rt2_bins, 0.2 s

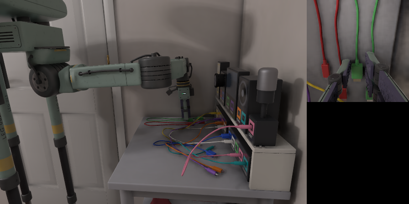R 685 310 30, 8 0 -100, 1 100 0, 24. Base. Camera 659 -620 350, -14 96 -26, 99 13 -4

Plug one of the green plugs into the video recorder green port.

0 128 128 122 128 128 128 205 128 128 128
